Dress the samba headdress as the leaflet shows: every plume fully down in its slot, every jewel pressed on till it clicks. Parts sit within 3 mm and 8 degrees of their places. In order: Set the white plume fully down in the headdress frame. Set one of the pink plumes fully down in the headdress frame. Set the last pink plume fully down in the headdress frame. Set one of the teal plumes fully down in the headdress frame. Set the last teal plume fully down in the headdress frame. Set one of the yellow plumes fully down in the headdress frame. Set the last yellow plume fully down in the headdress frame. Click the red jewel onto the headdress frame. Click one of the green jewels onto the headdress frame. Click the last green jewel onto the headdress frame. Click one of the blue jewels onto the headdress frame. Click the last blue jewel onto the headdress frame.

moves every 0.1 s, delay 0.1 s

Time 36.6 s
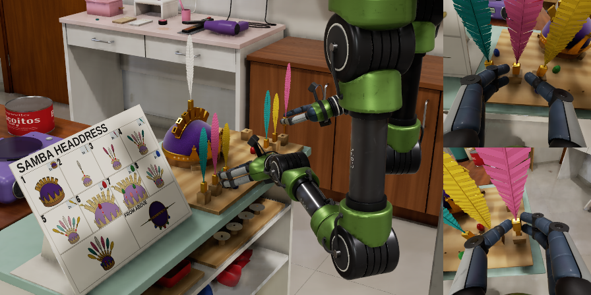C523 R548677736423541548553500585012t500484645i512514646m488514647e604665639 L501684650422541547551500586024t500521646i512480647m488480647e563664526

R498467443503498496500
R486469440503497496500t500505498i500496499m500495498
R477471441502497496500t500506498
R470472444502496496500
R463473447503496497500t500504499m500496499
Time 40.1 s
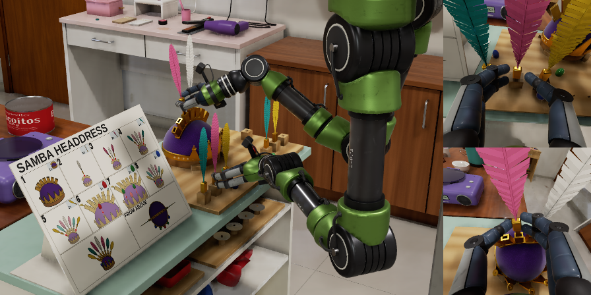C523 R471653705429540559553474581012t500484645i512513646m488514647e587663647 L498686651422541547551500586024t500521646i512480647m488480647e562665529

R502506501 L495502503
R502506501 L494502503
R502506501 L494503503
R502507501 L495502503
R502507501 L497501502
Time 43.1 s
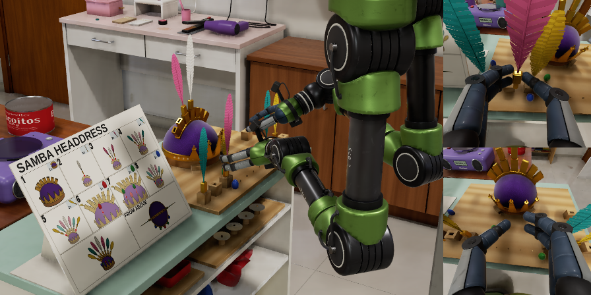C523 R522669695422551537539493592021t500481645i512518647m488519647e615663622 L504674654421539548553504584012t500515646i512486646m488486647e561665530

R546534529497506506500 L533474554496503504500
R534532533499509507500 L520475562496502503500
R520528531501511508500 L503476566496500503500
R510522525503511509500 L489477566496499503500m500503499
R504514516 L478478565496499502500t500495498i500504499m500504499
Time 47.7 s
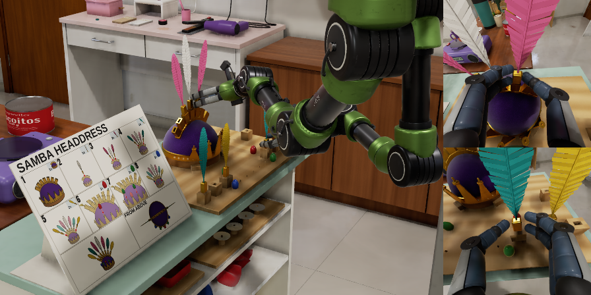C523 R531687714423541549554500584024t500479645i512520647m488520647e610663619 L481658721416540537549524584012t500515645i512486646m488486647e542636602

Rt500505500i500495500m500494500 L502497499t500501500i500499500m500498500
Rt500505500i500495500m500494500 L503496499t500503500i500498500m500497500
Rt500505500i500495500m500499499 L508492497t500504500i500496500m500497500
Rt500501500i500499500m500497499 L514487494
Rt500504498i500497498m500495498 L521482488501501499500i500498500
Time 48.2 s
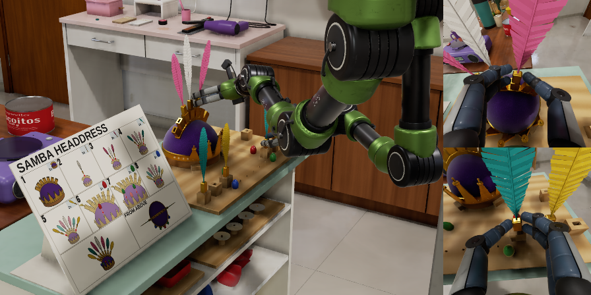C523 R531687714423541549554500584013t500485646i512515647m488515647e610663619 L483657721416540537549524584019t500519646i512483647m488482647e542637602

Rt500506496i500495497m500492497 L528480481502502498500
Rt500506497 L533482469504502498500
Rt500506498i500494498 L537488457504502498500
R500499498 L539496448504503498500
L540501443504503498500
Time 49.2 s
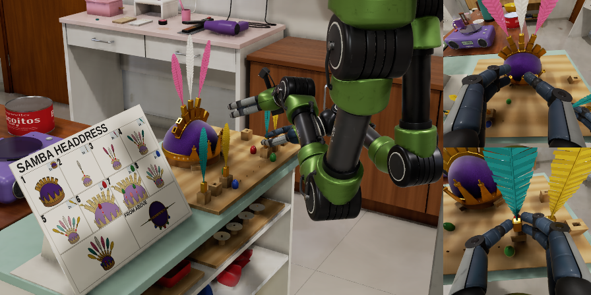C523 R531686714423541549554500584012t500485645i512514646m488514647e610663619 L510655688421541546556514582021t500520646i512482647m488482647e554659570

R492463490504500497500 L517522434503502498500
R478461482507499494500 L506526435
R462461476509498492500 L495529437502500498500
R449463474511496492500 L484531440503499498500
R441464475511495493500 L476533443503498498500
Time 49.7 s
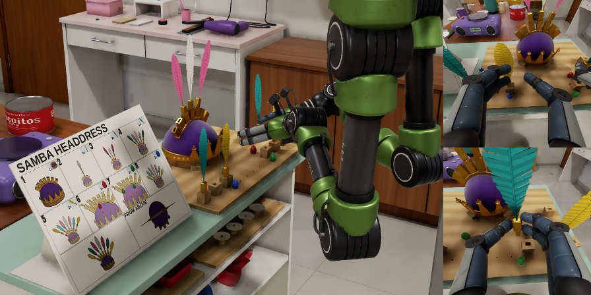C523 R524672709426543551552490585012t500485645i512514646m488514647e613663620 L513665662424541550558510581021t500520646i512482647m488482647e558665542

R437465477510495493500 L471534447503497498500
R435467478510496494500 L468534451503496498500
R434469478510497494500 L468532457504495498500
R434472477510497495500 L470528464504495498500
R433476476511498495500 L473523475504496499500
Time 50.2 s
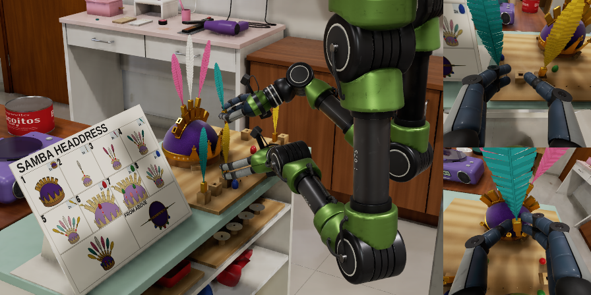C523 R498659701427543554546472584012t500485645i512514646m488514647e609665633 L502678643423542549555504583021t500520646i512482647m488482647e564664522

R434481476511498495500 L477518484504497499500
R438489480512500496500 L484511491
R444495485512501497500 L492506495
R455499494511503497500 L498502498501499500500
R466499501510503498500
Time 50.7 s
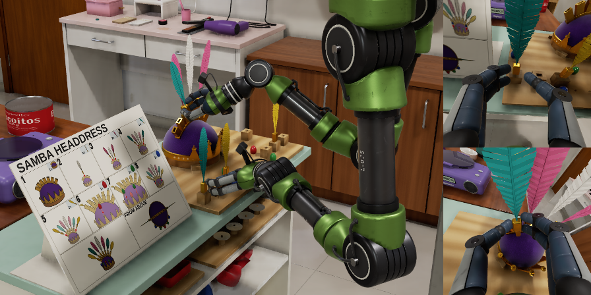C523 R473654694430538560544457579012t500485645i512514646m488514647e592664643 L494684638422541548552500585021t500520646i512482647m488482647e568663519

R479499503507503499500
hold
hold
R500499500500500500500
hold
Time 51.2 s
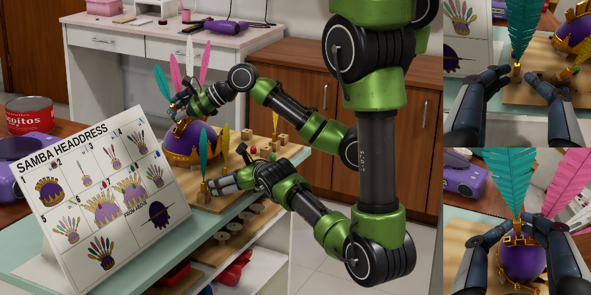C523 R465654694432535565545450574012t500485645i512514646m488514647e585663645 L494684638422541547552500586021t500520646i512482647m488482647e568663519

hold
R501500500
hold
R501500500
R501500501 L501499501
hold
R501500500
hold
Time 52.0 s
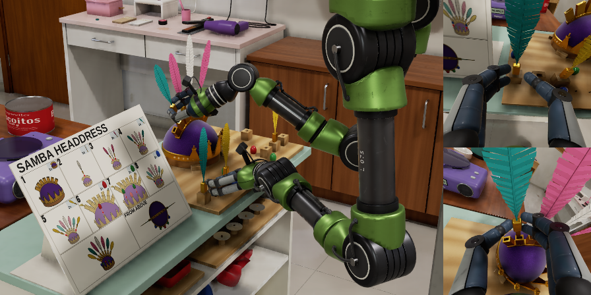C523 R466654695432535565545450574012t500485645i512514646m488514647e585663645 L494684638422541547552500586021t500520646i512482647m488482647e568663519

hold
R501500500501500500500 L500500499t500501500i500498500m500498500
R502502501503501500500 L498500499500501500500
R502503501 L496501500
R502504502 L495502501
R502503502 L495503502
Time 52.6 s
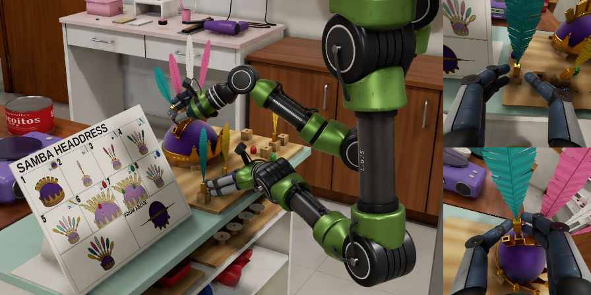C523 R466655695433534566546449573012t500485645i512514646m488514647e585663644 L493684638422541548552500585024t500521646i512480647m488480647e568663520

R502503502501500500500 L495503503
R502503501 L495502503
R502503501 L495502504
R502503502 L495502503
R502504502 L495503503
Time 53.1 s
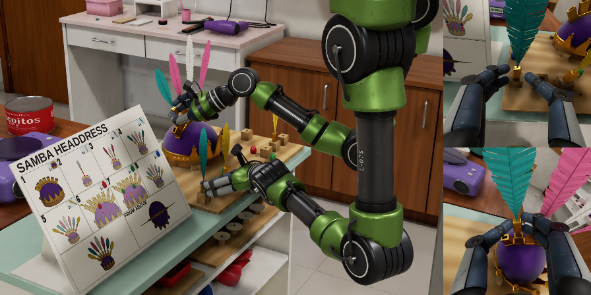C523 R466657696433533566546448572012t500485645i512514646m488514647e586663644 L491685639422541548553500585024t500521646i512480647m488480647e567663522

R503505502 L495502503
R503505502 L495502503
R503506503m500494499 L495502503
R503506503 L495503503
R503506503 L496502503
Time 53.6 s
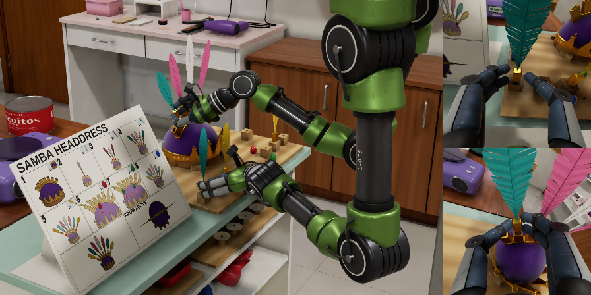C523 R467659697433533566546448572012t500485645i512514646m488514647e587663644 L489687641422541548553500585024t500521646i512480647m488480647e566664524

R503506503 L497501502
R502505503
R502504502
R502503502
R502503501
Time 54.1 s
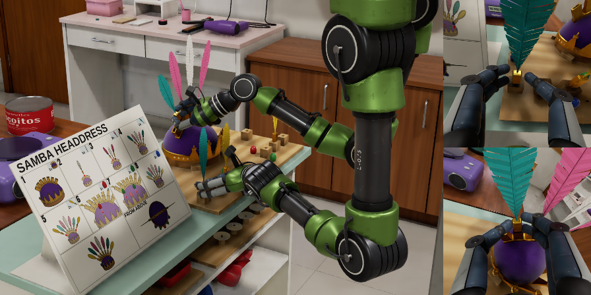C523 R468661698433533566546448572012t500485645i512514646m488514647e588663644 L487687642422541548553500585024t500521646i512480647m488480647e566664525

R501502501
hold
hold
R501499500
hold
hold
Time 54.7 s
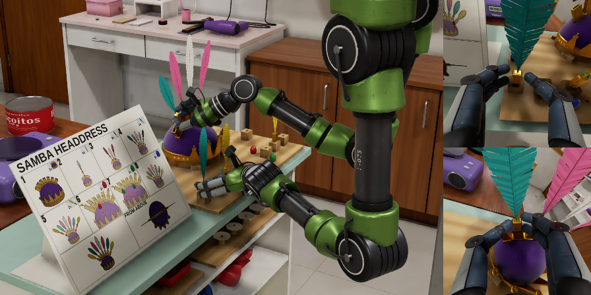C523 R468662699433533566546448572012t500485645i512514646m488514647e589663644 L487687641422541548553500585024t500521646i512480647m488480647e566664526

hold
hold
hold
R501499499t500504499i500497499m500497499 Lt500494500i500506500m500507500
R502498498t500501500i500499500m500499500
Rt500499500i500501500m500501500 Lt500494500i500506500m500507500
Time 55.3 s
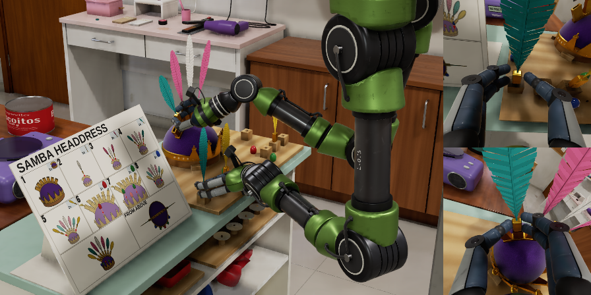C523 R468662699433533566546448572012t500485645i512514646m488514647e589663644 L487687642422541548553500585019t500518646i512482647m488482647e566664526

R503497497t500497500i500503500m500503500 Lt500494500i500506500m500507499
R505493492t500496500i500504500m500504500 Lt500498499i500502499m500504498
R510488489499500500500 Lt500495498i500504498m500506497
R518485492494499500500t500499500i500501500m500503500 Lt500493496i500506497m500508496
R528485499488498500500 Lt500493497
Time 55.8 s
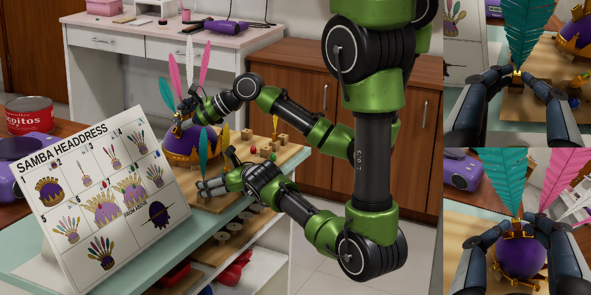C523 R470659696433533566546448572020t500480646i512518647m488518648e590664643 L487687641422541548553500585013t500514646i512485647m488484648e566664525

R541490509484497501500m500501499
R553497516483497502500m500500499 L501498500m500509497
R562506519485498503500 L501491500
R567513518487499504500 L501481500
R569519515490500504500i500501500 L501467500
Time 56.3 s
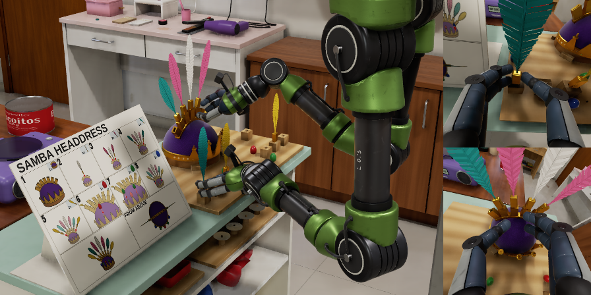C523 R488658700430544556544465583021t500481646i512518647m488519647e598665641 L487686642422541548553500585012t500514645i512485647m488485647e566664526

R570522512491501505500 L500456501500500501500t500496498i500505498m500505498
R569525510492501505500 L499444506499501502500t500496499
R569526510493502505500 L498437512498501503500
R568527511493503505500 L498434521497501503500i500504499
R567528512493504505500 L498436531497501504500
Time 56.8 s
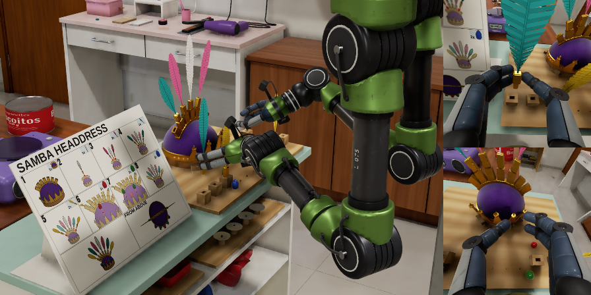C523 R516668705427546550546479586021t500481646i512519647m488519647e612664627 L487667644422540549554502584012t500515646i512486646m488486647e564665529

R565529516493504506500 L500445544496501505500
R562530521494504507500 L502456555495501505500
R552527528494503507500 L505471565493501506500
R541524532494503508500 L508483570493501506500
R527519533495502508500 L510494573492501506500
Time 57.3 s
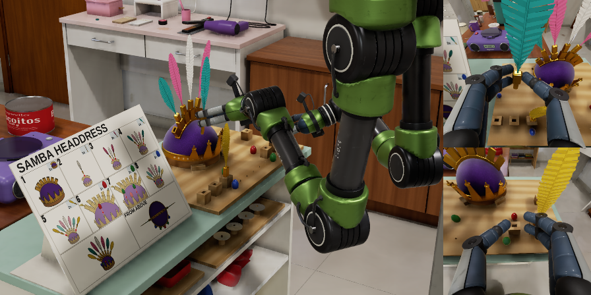C523 R540679713425544549551491586021t500481646i512519647m488519647e610662616 L487648664420538547554512583012t500515646i512486647m488486647e554664549

R516514528495501508500 L511500574492500506500t500494498
R508508519 L512504574492500507500t500493497i500505498
L513507573491500507500m500505498
R502501503 L512509573491500506500
L511510572491500506500i500506498m500506498
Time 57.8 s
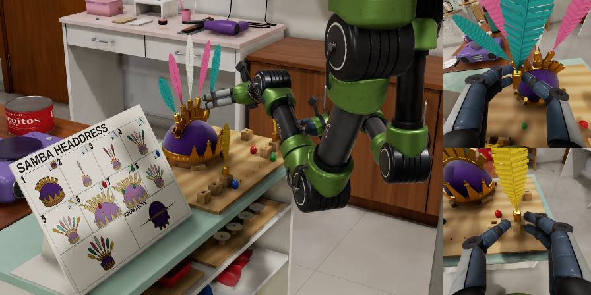C523 R545684722422540548552500585021t500481646i512519647m488519647e606664624 L491649694416535542552526581012t500514645i512486647m488485647e549656575

L509511572491500506500
L506511571490500506500
L500509565490500505500
L493506556490499504500
L487503542490498502500
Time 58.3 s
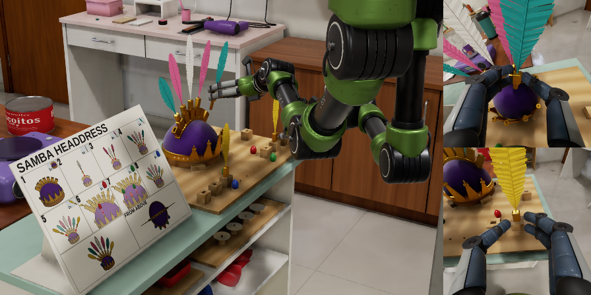C523 R545684722422540548552500585021t500481646i512519647m488519647e606664624 L493654723413533536548541577012t500514645i512486647m488485647e548638601

L484501529491498501500
L487500515
L492499506496499500500
Lt500494498i500505498m500505499
Lt500495498i500504498m500504499
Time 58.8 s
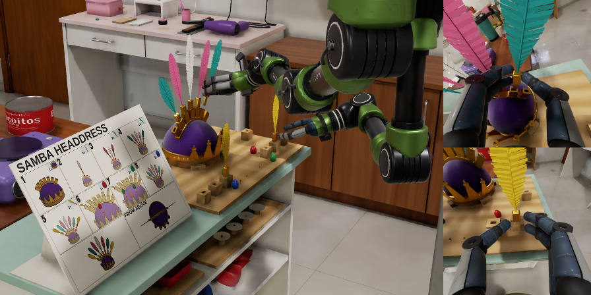C523 R545684722422540548552500585021t500481646i512519647m488519647e606664624 L489654733411535530545550574012t500514645i512486647m488485647e545618617

L500499498t500495499
hold
hold
hold
R500499498 L500499497
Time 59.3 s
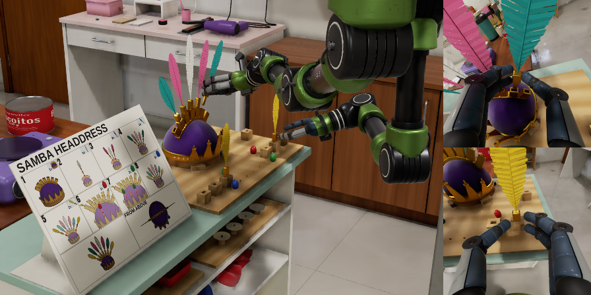C523 R545684722422540548552500585021t500481646i512519647m488519647e606664624 L488654733411535530545550574012t500515646i512486646m488485647e545616618

R499498497 L500498496
hold
hold
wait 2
R500500500t500498500i500501500m500501500 L500500499501500499500
R499500501499500500500 L500501498501500498500
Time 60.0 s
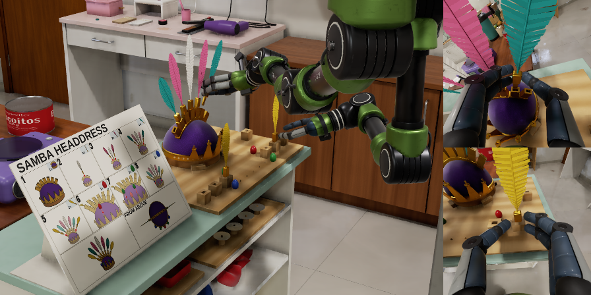C523 R545684722422540548552500585021t500481646i512519647m488519647e606664624 L488654732411535530545550574012t500515646i512486646m488485647e545618617

R497501503m500501500 L499502498501499498500
R496501503 L499503497501499498500
R495502503 L499503497
R494502503 L499502497
R494502502 L499502496
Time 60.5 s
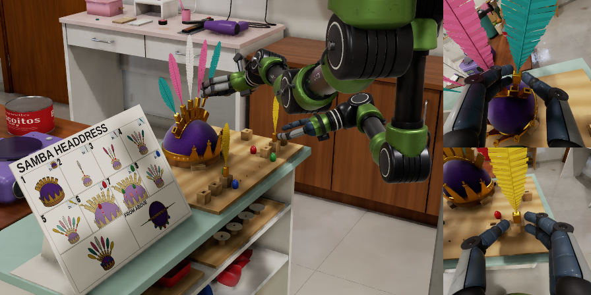C523 R544684723422541547552501585024t500479646i512520647m488520647e606664625 L488656732412537530545548575012t500515646i512486646m488485647e544618617

R494502502 L499502496
R495502502 L499503496
R495502503 L499503496
R495502503 L499504496
R494502503 L499505495
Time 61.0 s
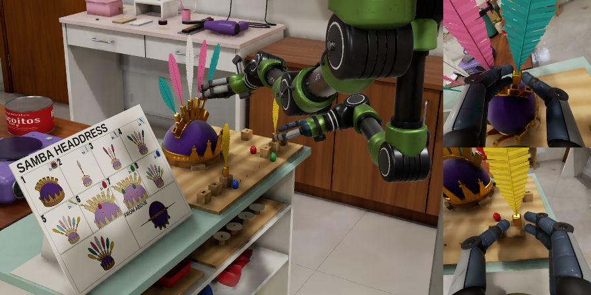C523 R541686724422541547552501585024t500479646i512520647m488520647e606664627 L487657731412537530546548575012t500515646i512486646m488485647e544619616

R494502502 L499505495
R494502502 L499505495
R495502502 L499505495
L498506495
L498505495
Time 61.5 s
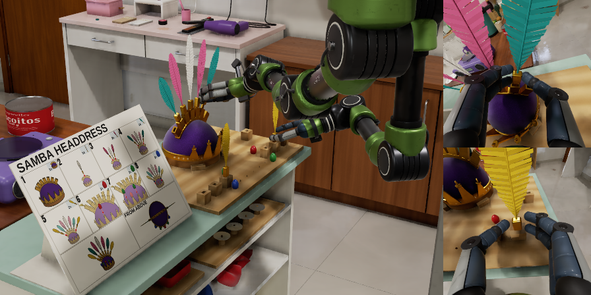C523 R539687726422541547552501585024t500479646i512520647m488520647e606665629 L486659730412537530546548575012t500515646i512486646m488485647e544620615

L499504496
L499503496
L499503496
hold
hold
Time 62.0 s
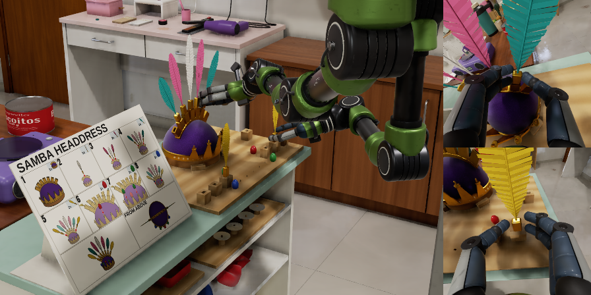C523 R538687726422541547552501585024t500479646i512520647m488520647e606665629 L486662729412537530545548575012t500515646i512486646m488485647e544622614

hold
Lt500493497i500504499m500505499
Rt500502500i500498500m500498500 Lt500494497
Rt500506500i500495500m500495500 Lt500497499i500502500m500502500
Ri500495500m500495500 L501498499t500501500i500499500m500499500
Rt500506500i500495500m500495500 L502498499t500502501i500498500m500498500
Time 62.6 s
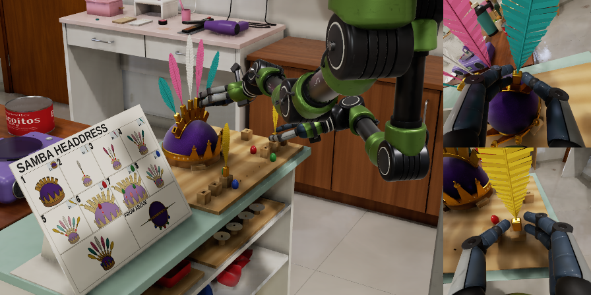C523 R539687726422541547552501585020t500481646i512518647m488518647e606665629 L486662728412537529545548575012t500515645i512485646m488486647e544622614

Rt500506500i500494500m500494500 L503497499t500503500i500497500m500496500
Rt500501500i500499500m500494500 L507493498t500503500i500496500m500496500
Rt500503499i500498499m500497499 L513489497i500499500m500496500
Rt500507497i500495498m500495498 L521490490503500499500t500502500
Rt500508496i500494497m500494496 L527495479507500497500m500499500
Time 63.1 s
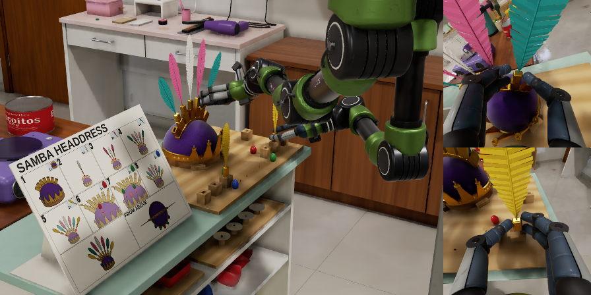C523 R539687726422541548552501585013t500485646i512515647m488515648e606665629 L488660728412537530545548575020t500519646i512482646m488482647e545623614

Rt500507497m500494497 L531504465510501496500i500499500m500500499
Rt500505498i500495498 L532513452512501496500i500499500
R501493498t500504499m500494498 L532520443511501496500
R501485499 L532524438511500495500
R500476499499500501500 L531525436510500495500
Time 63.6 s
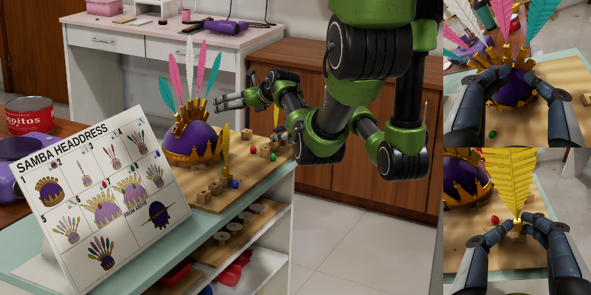C523 R538687726422541547552501585012t500486645i512515647m488516647e606665629 L499663715414538535549536579022t500520646i512482646m488481646e551643596

R498469500498500502500t500505498m500496499 L530526434510500495500
R490469503494500505500 L528526434509501495500
R479473507488500509500 L526526433509501495500m500501500
R465477511484499512500 L521525432509501495500
R454480514482499514500 L515523431509500494500
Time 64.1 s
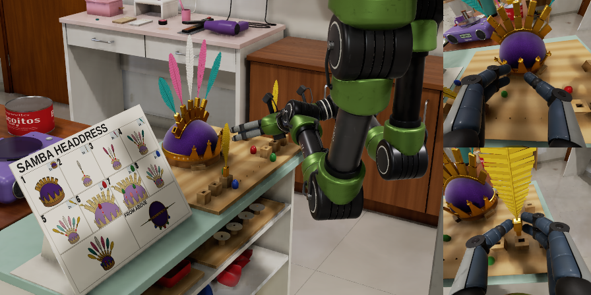C523 R536677727420540545552508585012t500486645i512515647m488515647e605665632 L511673690418540541552522583022t500520646i512482646m488481646e556660567

R445480516481499514500 L505520435509500494500
R441479517480499514500m500495498 L495517442509499494500
R440478517479499513500t500506498m500494498 L487513454509498495500
R440479517479500512500t500507498i500494498 L483510467509498495500
R445480515480500511500 L485506479507498497500
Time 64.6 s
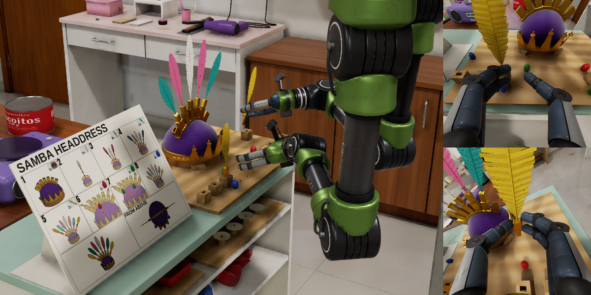C523 R515669734413535534547539579012t500486645i512515647m488515647e601664648 L512682666422541546553507584021t500520646i512482646m488482646e559665540

R451482513481500511500
R460485510482500510500
R469488508482500509500 L499500497
R480491505486500507500t500506498
R490494502491500504500t500504498i500496498m500496498
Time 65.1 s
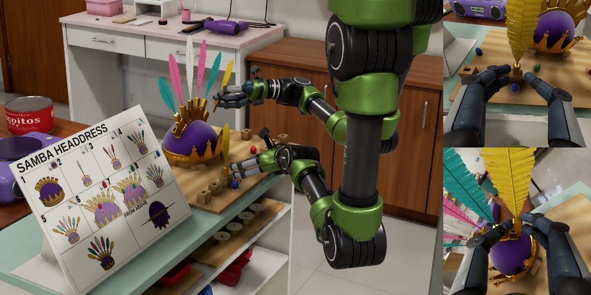C523 R495662739408530525539565565012t500486646i512515647m488515647e593662660 L508683661422541547552500585021t500520646i512482646m488482646e560665535

R496497500
Rt500505498i500496499
Rm500496499
hold
hold
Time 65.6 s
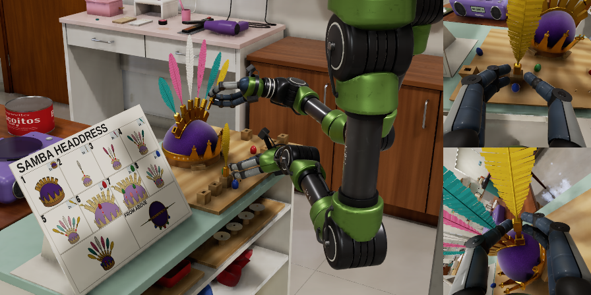C523 R493661740407529522536572560012t500486645i512515647m488515646e592661662 L508683661422540547552500585021t500520646i512482646m488482646e560665535

hold
hold
L501500500
hold
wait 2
Lt500501499i500498500m500498500
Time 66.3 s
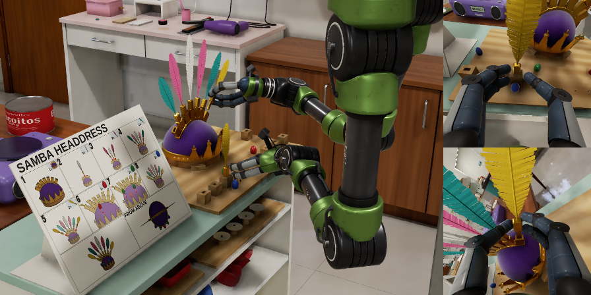C523 R493661740407529522536572560012t500486645i512515647m488515647e592661662 L508684661422541547552500585021t500520646i512482646m488482646e560665535

R500499497501501499500 L499500500
R499500496501503498500 L497501501501500499500t500501500
R499501495501504497500 L495502501
R499501495501503498500 L494502502
R499501496 L494502502
R499502496 L495502503
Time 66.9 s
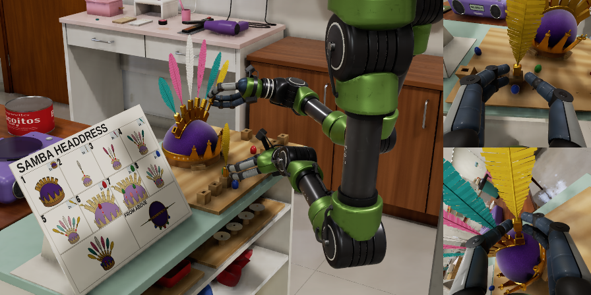C523 R492662739408531526540570559012t500486645i512515647m488515647e592662660 L507685662422541548552499585024t500521646i512480646m488480646e559665536

R499502496 L495502503
R499502496 L495502503
R498502496 L494502502
R498503495 L494502502
R498504494 L494502502
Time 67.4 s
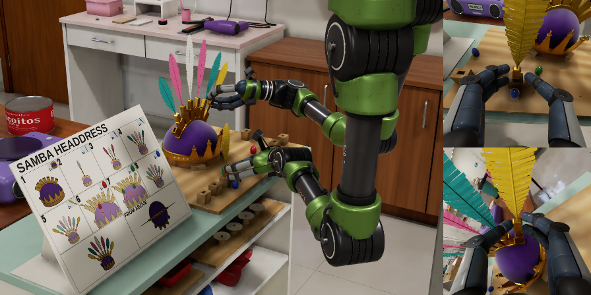C523 R491663738409531526540570559012t500486645i512515647m488515647e592662659 L504686663422541548552499585024t500521646i512480646m488480646e559665538

R498504494 L495502502
R498504494 L495503503
R498504494 L495503503
R498504494 L496501502
R498504494
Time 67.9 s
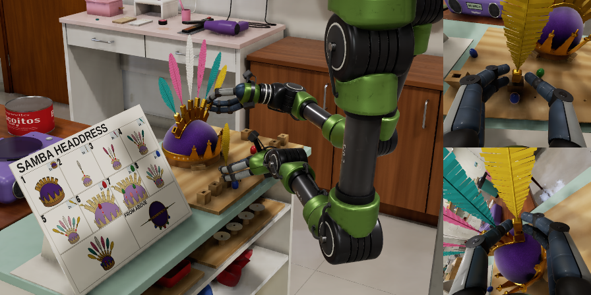C523 R490665736409531526540570559012t500486645i512515647m488515647e593662658 L502687665422541548552499585024t500521646i512480646m488480646e559665539

R498504495 L499500499
R498503495
R498502496
R499501496
hold
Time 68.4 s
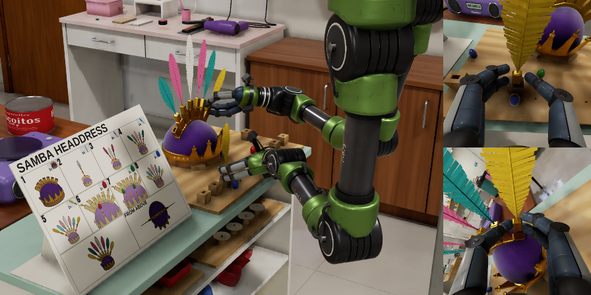C523 R489667734409531526540570559012t500486645i512515647m488515647e593662657 L502687665422541548552499585024t500521646i512480646m488480646e558665540

R500500498
hold
hold
R501498498t500504499 Lt500498500i500501500m500501500
R501498499t500502499i500498499m500498499 Lt500495500i500505500m500504500
R502497499t500499500i500501500m500501500 Lt500495500
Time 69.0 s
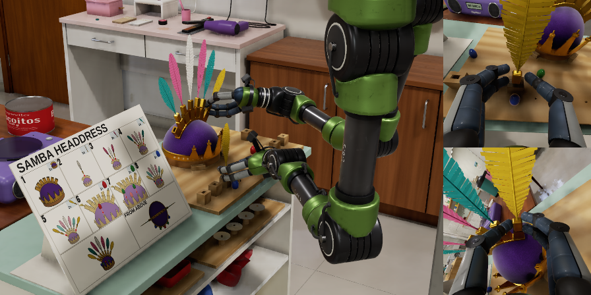C523 R489667734408531526540570559012t500486645i512515647m488515647e593662656 L502687665422541548552499585024t500521646i512480646m488480646e558665540

R504496499t500498500i500502500m500502500 Lt500495500i500505500m500504500
R510493499t500497500i500503500m500503500 Lt500495500i500505500m500505500
R516490499500500499500t500497500i500503500m500503500 Lt500494500i500505500
R519491498500499494500i500502500 Lt500498499i500501499m500501499
R520494496501497487500t500498500m500501500 Lt500495497i500504498m500504498
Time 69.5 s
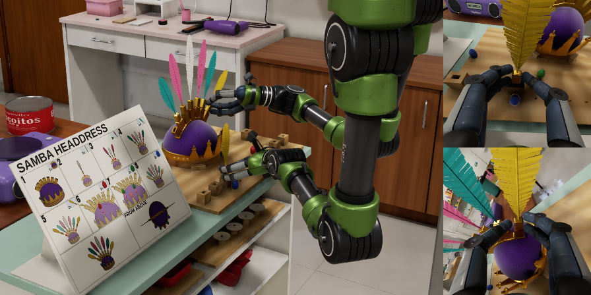C523 R492666734409531526540570559018t500483645i512518647m488518647e594663656 L502687665422541548552499585013t500515646i512485647m488484647e558665540

R521501493500496481500 Lt500493496i500505497m500505497
R522507491500495477500m500499500 L500498499t500494497m500506498
R524512489500496475500t500499500 L501491499t500495498i500505498
R525515487500496474500 L501481499t500497499i500505499m500505499
R526517485500496474500 L499472500502501499500m500504499
